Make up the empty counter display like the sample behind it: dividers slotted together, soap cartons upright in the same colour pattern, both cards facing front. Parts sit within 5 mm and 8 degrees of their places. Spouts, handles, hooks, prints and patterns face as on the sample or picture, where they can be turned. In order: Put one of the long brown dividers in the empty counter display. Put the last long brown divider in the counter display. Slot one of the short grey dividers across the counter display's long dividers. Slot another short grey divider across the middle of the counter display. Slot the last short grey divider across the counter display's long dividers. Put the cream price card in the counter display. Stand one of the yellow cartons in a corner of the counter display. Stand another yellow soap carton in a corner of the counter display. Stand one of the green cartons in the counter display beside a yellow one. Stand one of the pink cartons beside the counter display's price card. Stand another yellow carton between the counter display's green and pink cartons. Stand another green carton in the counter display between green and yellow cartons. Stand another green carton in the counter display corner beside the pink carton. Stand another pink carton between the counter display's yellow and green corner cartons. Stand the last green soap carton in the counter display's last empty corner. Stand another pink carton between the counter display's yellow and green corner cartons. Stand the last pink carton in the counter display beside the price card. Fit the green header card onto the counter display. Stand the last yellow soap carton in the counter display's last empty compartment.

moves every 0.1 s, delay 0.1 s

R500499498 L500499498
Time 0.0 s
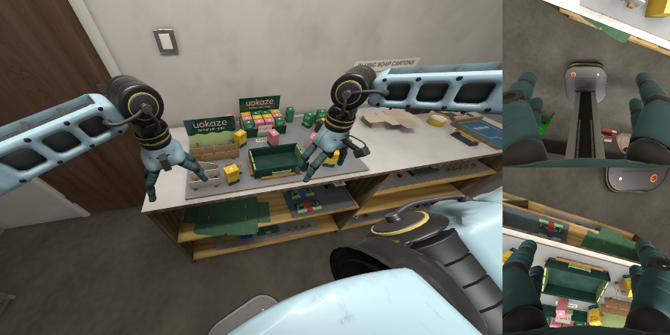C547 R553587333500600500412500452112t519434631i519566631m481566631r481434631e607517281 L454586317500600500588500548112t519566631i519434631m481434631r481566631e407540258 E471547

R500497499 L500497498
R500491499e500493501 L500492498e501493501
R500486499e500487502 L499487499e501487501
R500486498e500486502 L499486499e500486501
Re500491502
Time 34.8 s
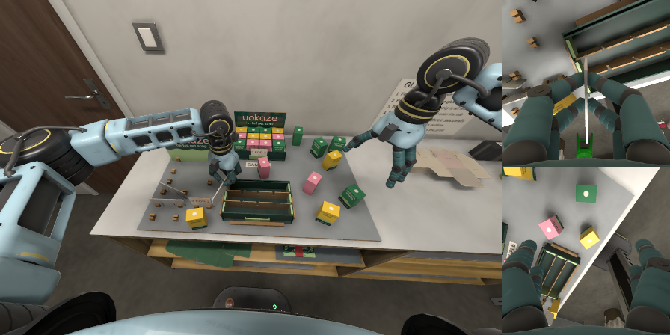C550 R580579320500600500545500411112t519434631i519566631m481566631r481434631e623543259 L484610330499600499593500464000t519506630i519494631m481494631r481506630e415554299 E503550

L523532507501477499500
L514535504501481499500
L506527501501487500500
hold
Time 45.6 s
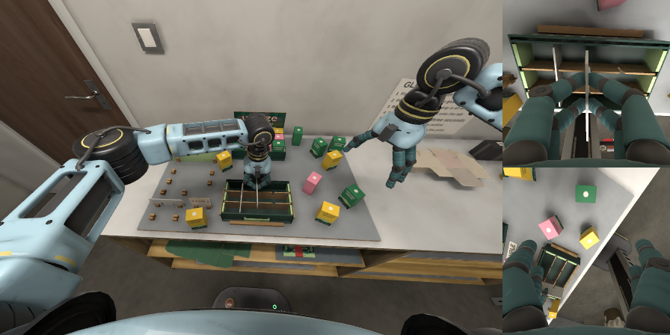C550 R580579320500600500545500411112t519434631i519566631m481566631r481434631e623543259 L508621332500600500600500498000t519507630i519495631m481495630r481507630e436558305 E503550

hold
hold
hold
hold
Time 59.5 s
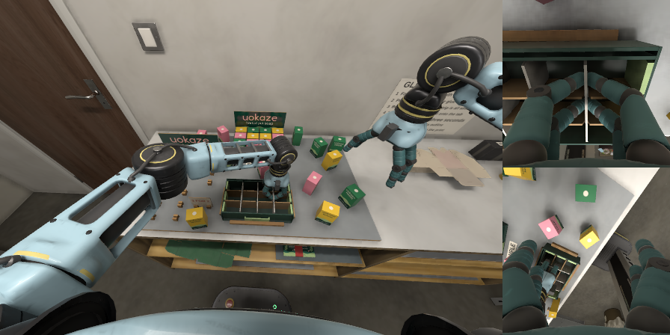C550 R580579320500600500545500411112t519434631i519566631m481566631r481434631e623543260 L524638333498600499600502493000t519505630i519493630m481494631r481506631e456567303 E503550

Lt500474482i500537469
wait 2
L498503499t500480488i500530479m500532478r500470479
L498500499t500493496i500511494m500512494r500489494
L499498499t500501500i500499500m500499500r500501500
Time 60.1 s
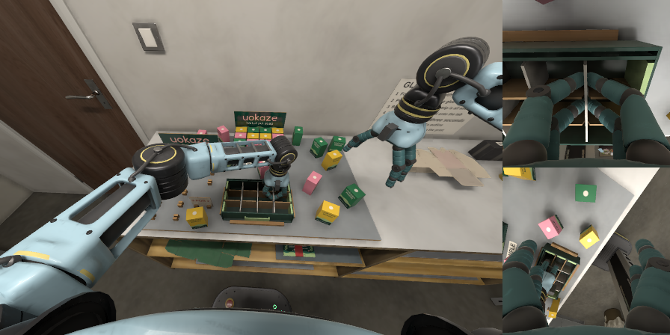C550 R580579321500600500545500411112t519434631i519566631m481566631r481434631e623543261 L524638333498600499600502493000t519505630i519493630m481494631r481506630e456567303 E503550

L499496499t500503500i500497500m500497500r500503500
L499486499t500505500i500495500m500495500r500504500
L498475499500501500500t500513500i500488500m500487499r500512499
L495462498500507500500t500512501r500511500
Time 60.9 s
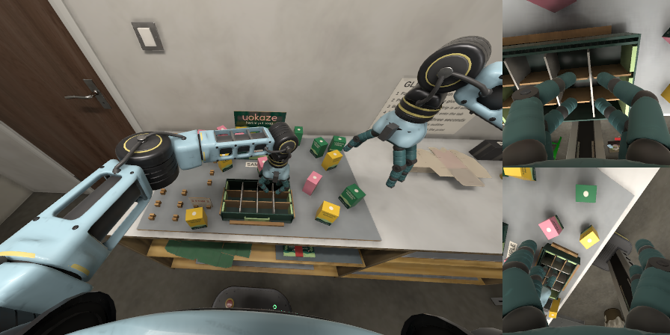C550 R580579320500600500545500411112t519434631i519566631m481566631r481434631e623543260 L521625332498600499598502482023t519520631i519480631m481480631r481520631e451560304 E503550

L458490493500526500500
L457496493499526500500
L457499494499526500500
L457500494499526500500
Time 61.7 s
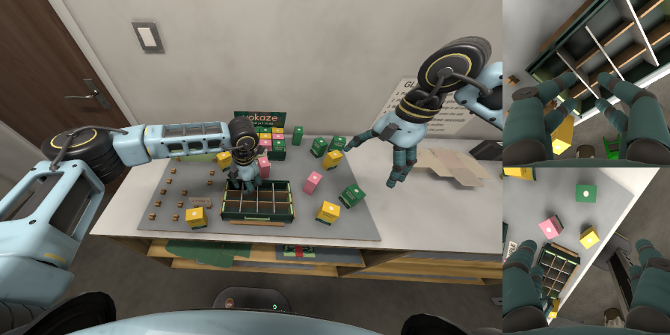C550 R580579320500600500545500411112t519434631i519566631m481566631r481434631e623543259 L495620329499600500572501431023t519520631i519480630m481480631r481520631e424556302 E503550

L459500494499526500500
L458499494500526500500
L458499494500526500500
L457499493500526500500
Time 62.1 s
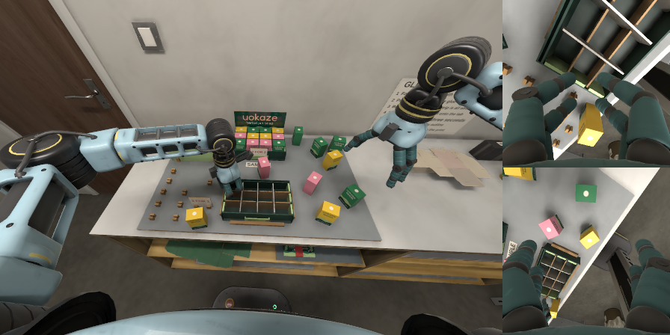C550 R580579320500600500545500411112t519434631i519566631m481566631r481434631e623543260 L482620327500600500549500413023t519520631i519480630m481480631r481520631e412556298 E503550

L457500493500525500500
L455500493500525500500
L455501494499525501500
L458506494499524501500
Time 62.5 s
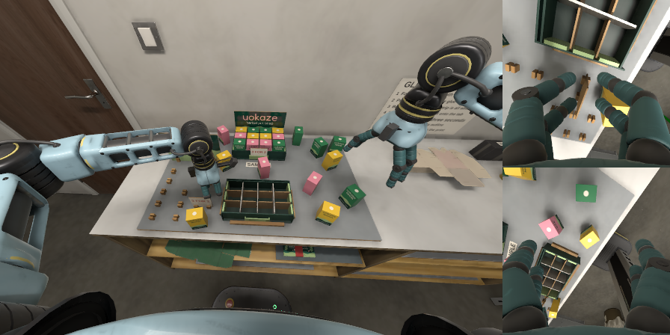C550 R580579320500600500545500411112t519434631i519566631m481566631r481434631e623543260 L469620325500600501522500402023t519520631i519480630m481480631r481520631e401555290 E503550

L463510494499521501500
L475510496500514500500e487499486
L487506497
L496502498500503500500
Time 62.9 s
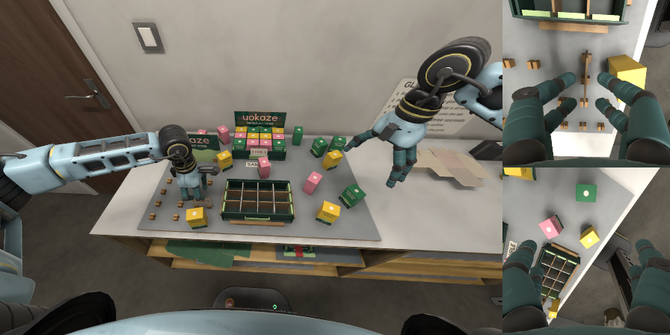C550 R580579320500600500545500411112t519434631i519566631m481566631r481434631e623543260 L456622324500600500498500400023t519520631i519480630m481480631r481520631e393555283 E503550

hold
hold
hold
L501508500t500496500i500504500m500505500r500496500
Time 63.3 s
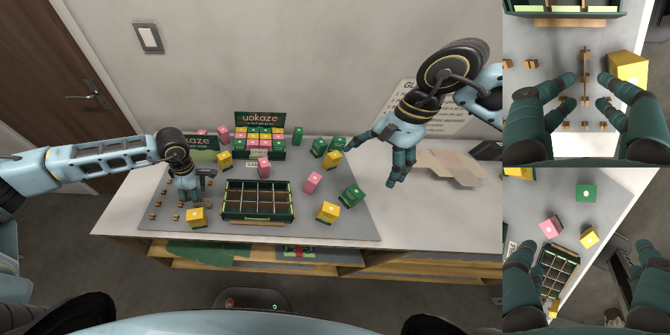C550 R580579320500600500545500411112t519434631i519566631m481566631r481434631e623543260 L455623323500600500495500400023t519520631i519480630m481480631r481520631e392555282 E503550

L501516501
L502522501t500496500m500505500r500496500
L501523501t500496500i500504500m500505500r500496500
L501519500501500501500t500496500m500505500r500496500
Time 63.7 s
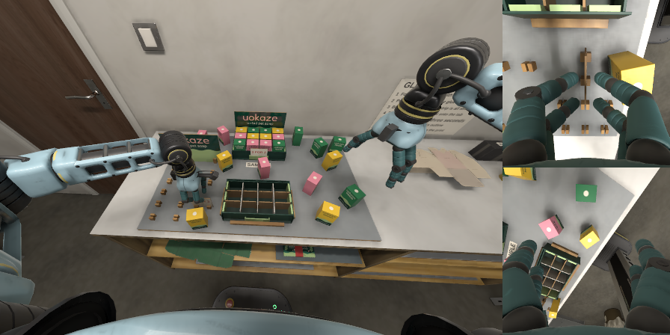C550 R580579320500600500545500411112t519434631i519566631m481566631r481434631e623543260 L456627324500600499495499400017t519516631i519484630m481484631r481517631e393556283 E503550

L500514499t500496500i500504500m500505500r500496500
L500508499t500496500m500505500r500496500
Lt500496500i500504500m500505500r500496500
Lt500495500m500505500r500496500
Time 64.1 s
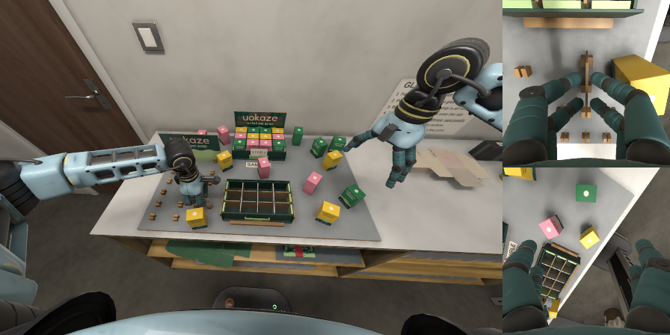C550 R580579320500600500545500411112t519434631i519566631m481566631r481434631e623543260 L456632324499600500495500400008t519512631i519487630m481490631r481512631e394558284 E503550

Lt500495500i500504500m500505500r500496500
L499499499t500495500i500504501m500501500r500496500
L499496499t499500500r500501500
L500487499t500496498i500506497m500508496r500493497
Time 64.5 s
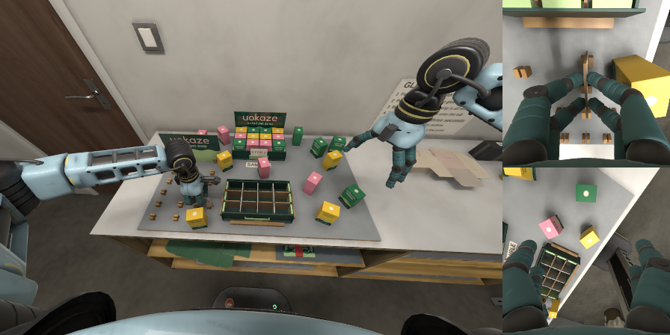C550 R580579320500600500545500411112t519434631i519566631m481566631r481434631e623543260 L456633324499600500495500400000t519507631i519490631m481493632r481509631e394558284 E503550

L501475498t500492495i500513493m500516492r500486493
L507461497t500487493i500517490m500521489r500480490
L516453494m500519490r500481490
L532457489
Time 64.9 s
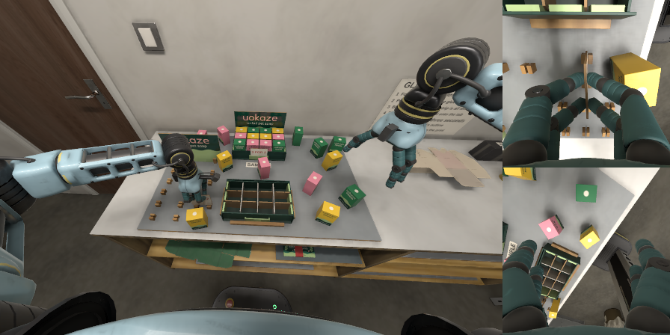C550 R580579320500600500545500411112t519434631i519566631m481566631r481434631e623543260 L456626324499600500495500400000t519506630i519492630m481495631r481508631e394556283 E503550

L548468484499500500500t500489495e525488525
L559482481
L564491480
L566497479
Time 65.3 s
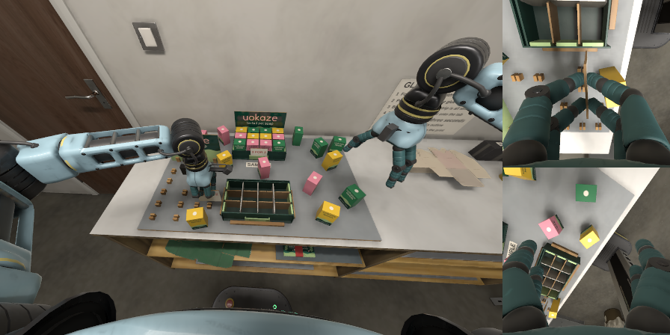C550 R580579320500600500545500411112t519434631i519566631m481566631r481434631e623543260 L469614320499600500496500400000t518506630i519492630m481495631r481508631e400552290 E503550

L566499478500500499500
L566500478
L564501479
L555506482
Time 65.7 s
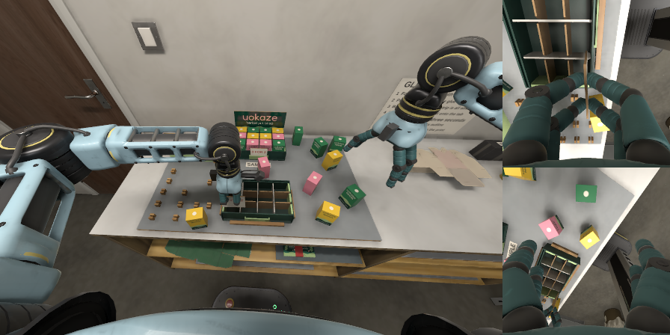C550 R580579320500600500545500411112t519434631i519566631m481566631r481434631e623543260 L491614314499600500496500400000t518506630i519492630m481495631r481508631e416552300 E503550

L543510486
L526510491
hold
hold
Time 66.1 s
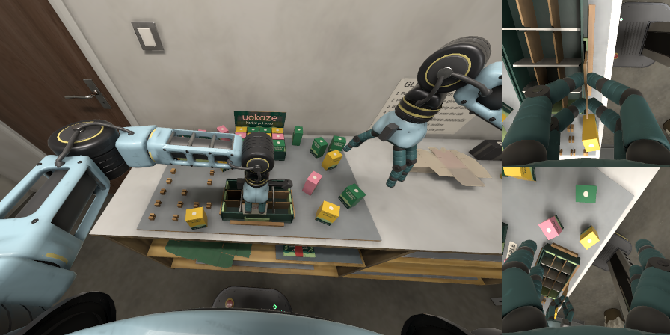C550 R580579320500600500545500411112t519434631i519566631m481566631r481434631e623543260 L506616309499600500496500400000t518506630i519492630m481495631r481508631e430554304 E503550

hold
L499500499500500499500
hold
L500503499501500501500
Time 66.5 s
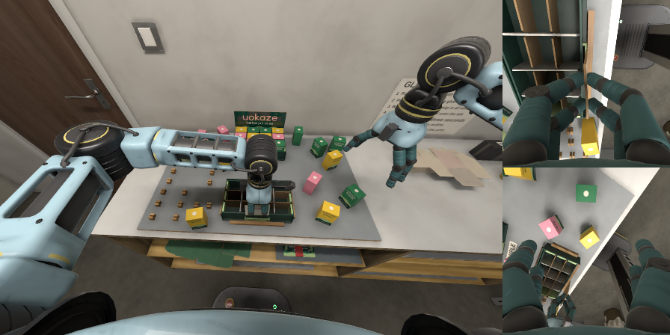C550 R580579320500600500545500411112t519434631i519566631m481566631r481434631e623543260 L507617309499600500496500400000t518506630i519492630m481495631r481508631e432555304 E503550

L502508499503501505500
L504512499505502509500
L505512499506501511500
L504512500506500510500
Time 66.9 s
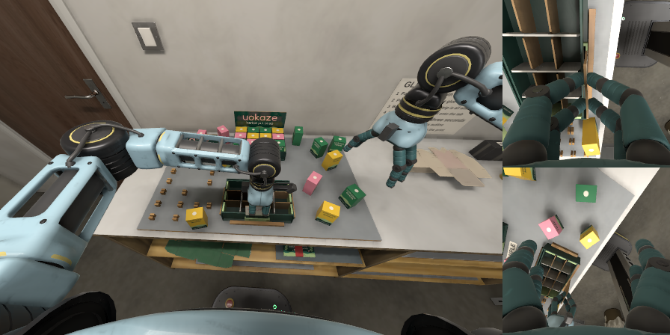C550 R580579320500600500545500411112t519434631i519566631m481566631r481434631e623543260 L508619309495600502495502400000t518506630i519492630m481495631r481508631e435555305 E503550

L502512501
L500512501
L498511500
L500509499
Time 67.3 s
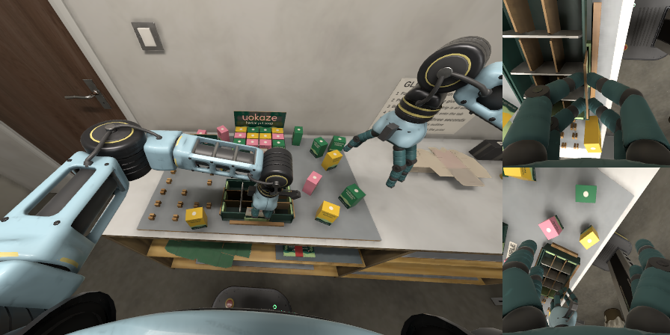C550 R580579320500600500545500411112t519434631i519566631m481566631r481434631e623543260 L509623309487599507494506400000t518506630i519492630m481495631r481508631e441555305 E503550

L503506498
L504504499
L504502499
L501504499499500499500
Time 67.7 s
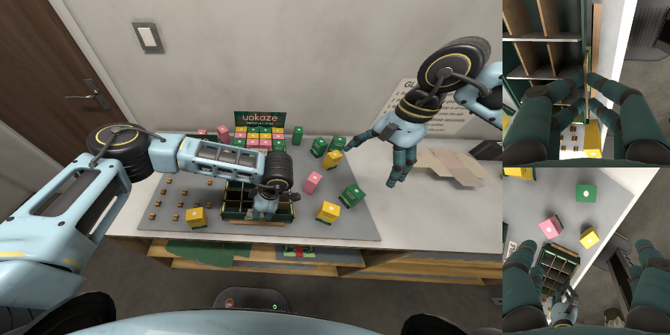C550 R580579320500600500545500411112t519434631i519566631m481566631r481434631e623543260 L510625309487599507494506400000t518506630i519492630m481495631r481508631e442557305 E503550

L498507500498501497500
L496508500498501496500
L497506500498500496500
L498503499
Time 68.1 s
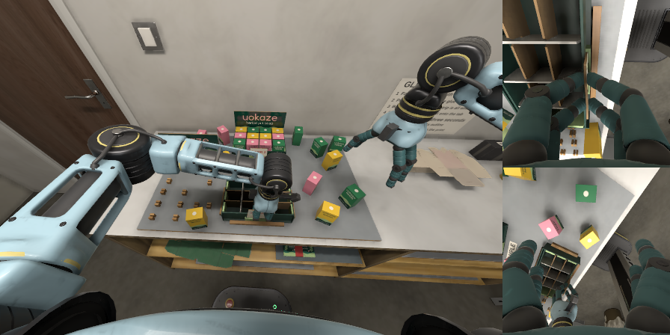C550 R580579320500600500545500411112t519434631i519566631m481566631r481434631e623543260 L510627309489599506494505400000t518506630i519492630m481495631r481508631e441558305 E503550

hold
hold
L497504500498500496500
L494507501497501493500
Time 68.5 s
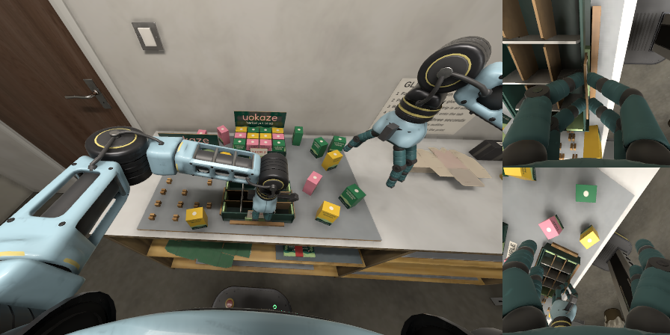C550 R580579320500600500545500411112t519434631i519566631m481566631r481434631e623543260 L510628309490599504494504400000t518506630i519492630m481495631r481508631e440558305 E503550

L493510502496501492500
L493510501497500492500
L495507500498500495500t500490495i499517490
L497504499
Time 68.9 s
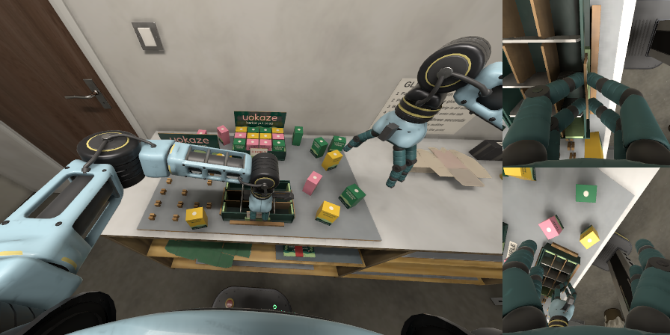C550 R580579320500600500545500411112t519434631i519566631m481566631r481434631e623543260 L508631310498600501494501400000t518506630i519492630m481495631r481508631e435561304 E503550

hold
hold
hold
L498500500t500492496i500513493m500513493r500486493
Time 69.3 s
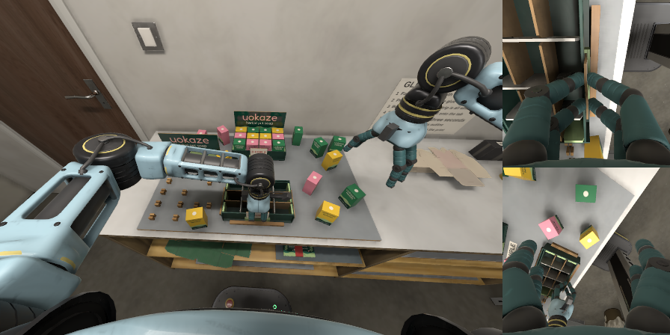C550 R580579320500600500545500411112t519434631i519566631m481566631r481434631e623543260 L508632310500600500494500400000t518506630i519492630m481495631r481508630e433561304 E503550

L498499500t500497499i500504498m500505498r500495498
L499498499t500501500i500499500m500499500r500501500
L499496499t500503500i500497500m500497500r500503500
L499488499t500505500i500496500m500495500r500505500
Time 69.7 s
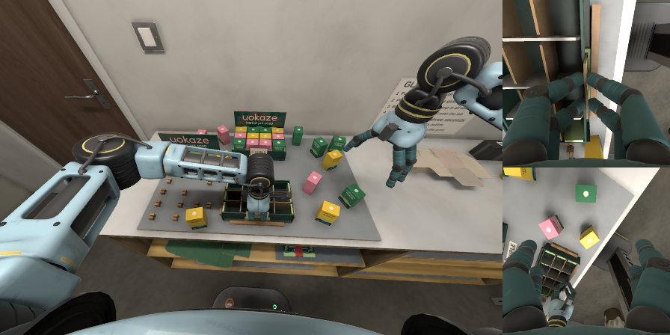C550 R580579320500600500545500411112t519434631i519566631m481566631r481434631e623543260 L508631310500600500494500400000t518507630i519491630m481494631r481509631e433561304 E503550

L498478499t500519500i500482500m500480499r500517500
L492465498500498500500t500529501i500472501m500471500r500528500
L482458498500496500500i500476501m500474500r500523500
L465464497500494500500m500484500
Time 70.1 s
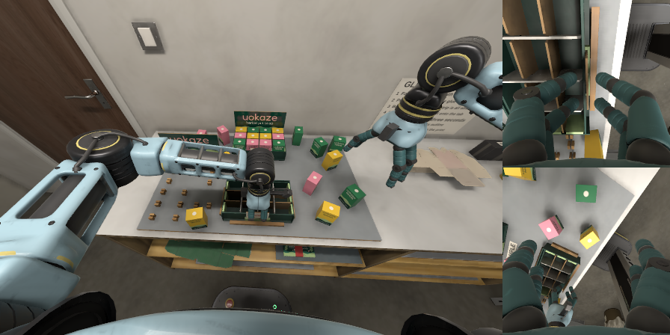C550 R580579320500600500545500411112t519434631i519566631m481566631r481434631e623543260 L507626310500600500494500400031t518524631i519477631m481478631r481523631e432559304 E503550

L449476497499493500500
L438488496499492500500
L432495495499492501500
L431499495500491501500r500501500e441495467
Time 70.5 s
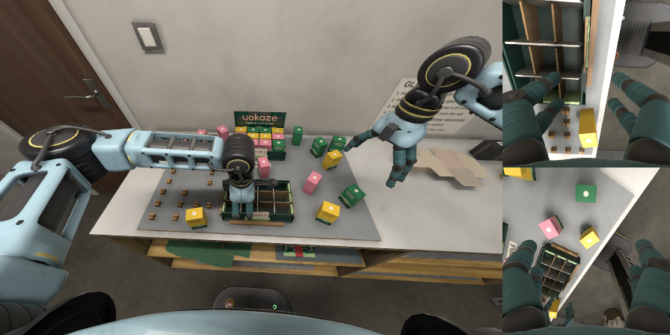C550 R580579320500600500545500411112t519434631i519566631m481566631r481434631e623543260 L494616309501600500501500400059t518538631i519462631m481463631r481537631e418554300 E503550

L431500495500491501500e442495461
L431500495500491501500e445494456
L433501495499492501500
L443506496499493501500
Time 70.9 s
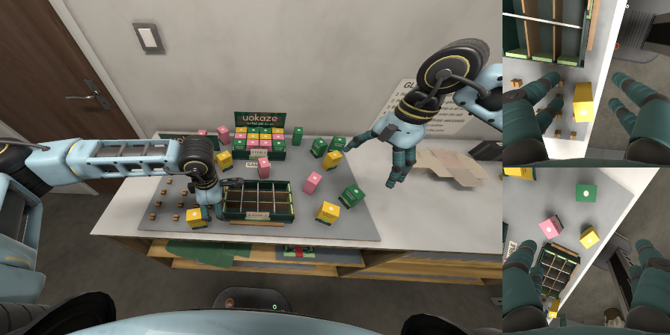C550 R580579320500600500545500411112t519434631i519566631m481566631r481434631e623543260 L472616308501600500511500401059t518538631i519462631m481462631r481538631e398553288 E503550

L456511496499495501500
L472511497
hold
hold
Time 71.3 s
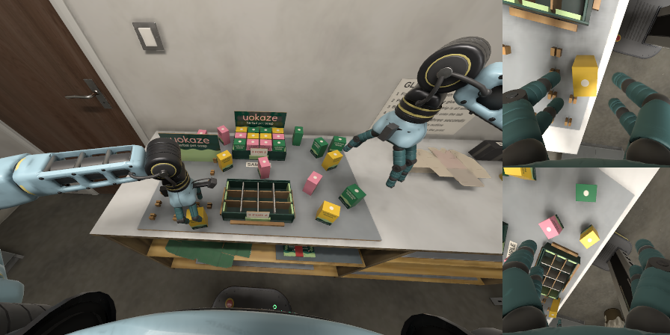C550 R580579320500600500545500411112t519434631i519566631m481566631r481434631e623543260 L457618307501600500517500402059t518538631i519462631m481462631r481538631e388553276 E503550

hold
hold
hold
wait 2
L501500499
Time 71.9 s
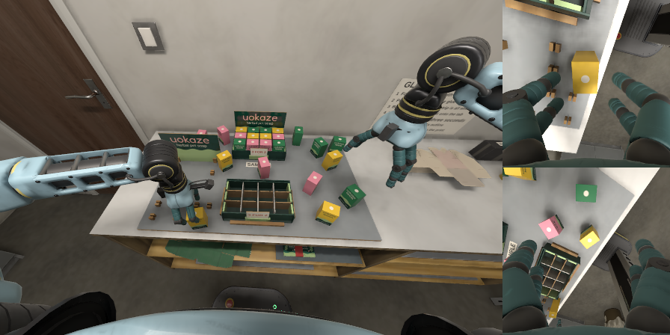C550 R580579320500600500545500411112t519434631i519566631m481566631r481434631e623543260 L456619307500600499518499402059t518538631i519462631m481462631r481538631e387553275 E503550

hold
hold
hold
hold
L500508500t500495500i500505500m500505500r500495500
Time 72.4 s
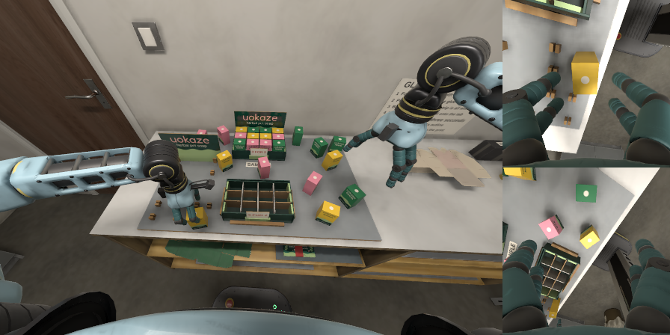C550 R580579320500600500545500411112t519434631i519566631m481566631r481434631e623543260 L456619307500600499518499402059t518538631i519462631m481462631r481538631e387553276 E503550

L501517501501500500500
L501524501t500495500m500505500r500495500
L501525500t500495500i500505500m500505500r500495500
L500520499t500495500i500505500m500505500r500495500
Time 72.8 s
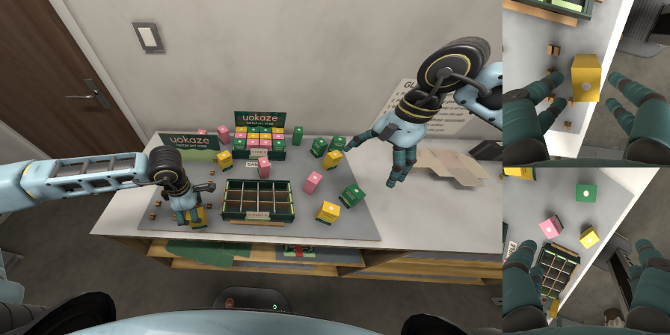C550 R580579320500600500545500411112t519434631i519566631m481566631r481434631e623543260 L456624308500600500518500402050t518533631i519466631m481467631r481533631e388554276 E503550

L500515499t500495500i500505500m500505500r500495500
L500509499t500494500i500505500m500505500r500495500
Lt500494500i500506500m500505500r500495500
Lt500494500i500506500m500505500r500495500
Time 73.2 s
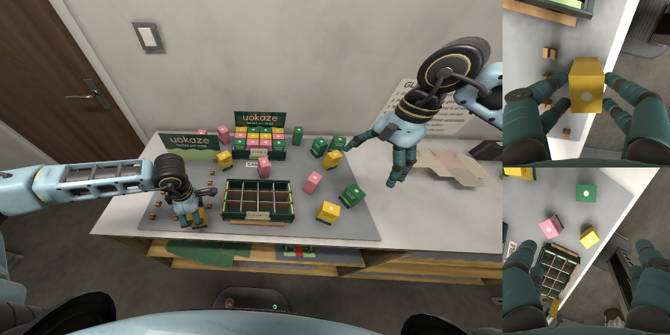C550 R580579320500600500545500411112t519434631i519566631m481566631r481434631e623543260 L456629308500600500518500402038t518526631i519472631m481472631r481528631e388557277 E503550

Lt500501500i500501500m500505500r500495500
L499499499t500497499i500506498m500505499r500496499
L500496499t500492497i500513496m500512496r500490497
L500487499t500487496i500519494m500517494r500484495
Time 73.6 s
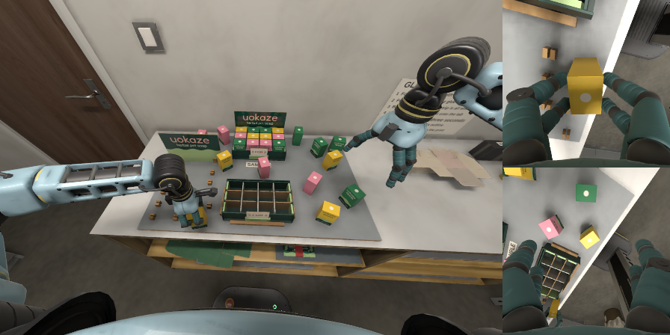C550 R580579320500600500545500411112t519434631i519566631m481566631r481434631e623543260 L456630308500600500518500402036t518525631i519473631m481474632r481526631e388557277 E503550

L501474500m500517495r500483495
L506460505500502500500r500484495
L512451512500505500500
L525455525500507500500e521482528
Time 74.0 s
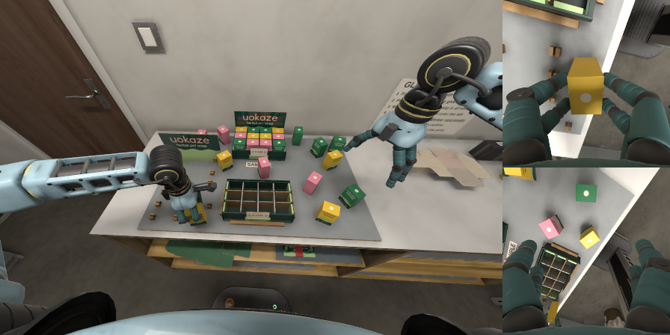C550 R580579320500600500545500411112t519434631i519566631m481566631r481434631e623543260 L457621308500600500517500401034t518524631i519474631m481475631r481525631e388555277 E503550

L536466536500508500500
L544481545500509500500
L548491549500509500500
L549497550500509500500
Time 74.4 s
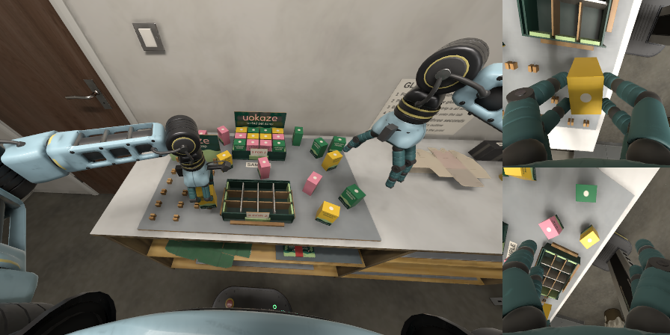C550 R580579320500600500545500411112t519434631i519566631m481566631r481434631e623543260 L468611320500600500508500400034t518524631i519474631m481475631r481525631e397550287 E503550

L548500549501509500500
L541505541501507499500
L532510532501506499500
L519510519
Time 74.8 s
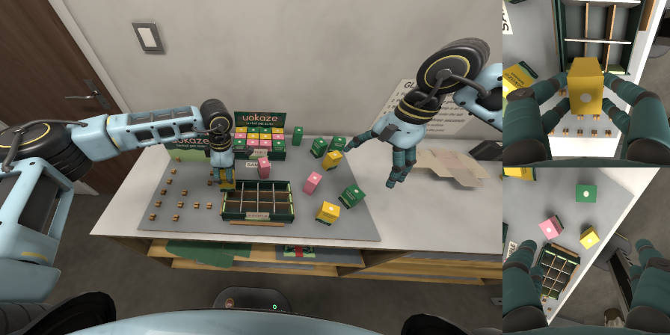C550 R580579320500600500545500411112t519434631i519566631m481566631r481434631e623543259 L483612335499600499499499400034t518524631i519474631m481475631r481525631e414551299 E503550

L509506509
hold
hold
L499500500
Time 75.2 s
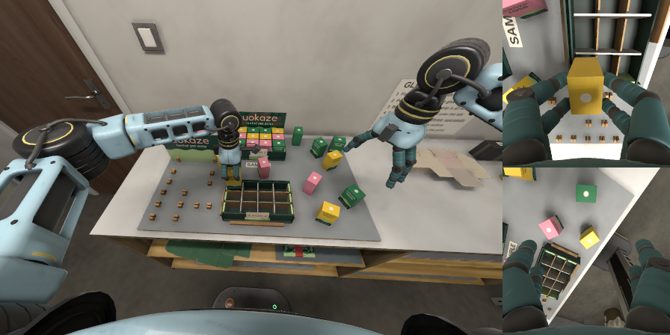C550 R580579320500600500545500411112t519434631i519566631m481566631r481434631e623543259 L487614339500600499496499400034t518524631i519474631m481475631r481525631e420552301 E503550

hold
hold
hold
L498501501497501497500
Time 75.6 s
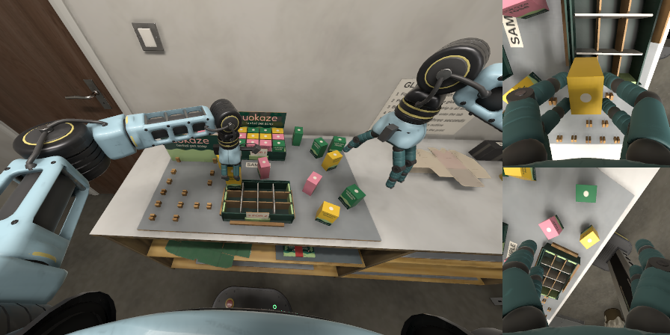C550 R580579320500600500545500411112t519434631i519566631m481566631r481434631e623543259 L487614339500600499496499400034t518524631i519474631m481475631r481525631e420552301 E503550

L497503503494502495500
L496503505491502493500
L495503505491501493500
L496502503494501494500
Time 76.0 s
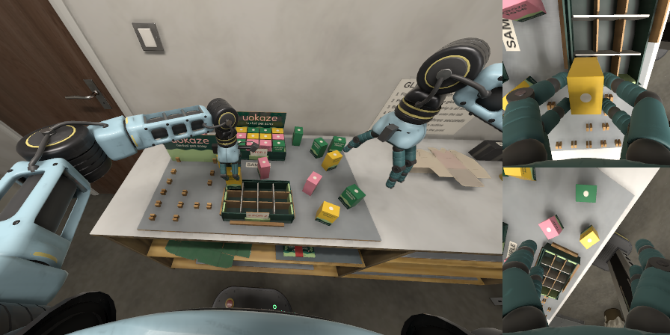C550 R580579320500600500545500411112t519434631i519566631m481566631r481434631e623543259 L486615340505600493494493400034t518524631i519474631m481475631r481525631e420554301 E503550

L497504501497500497500
L497503501499500499500
L496503502
L498505500502500502500
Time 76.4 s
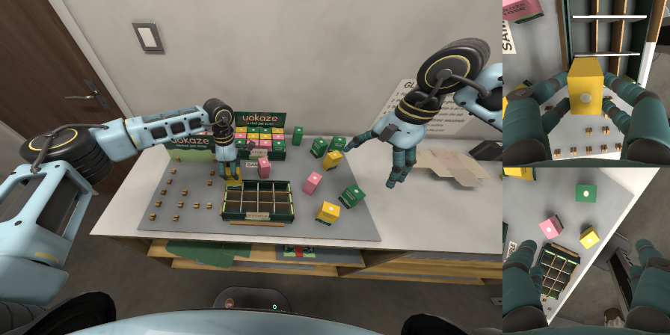C550 R580579320500600500545500411112t519434631i519566631m481566631r481434631e623543259 L485617341509599488494489401034t518524631i519474631m481475631r481525631e420555301 E503550

L501508497505500504500
L504513493508500506500
L505516492509500507500
L504518492508500506500
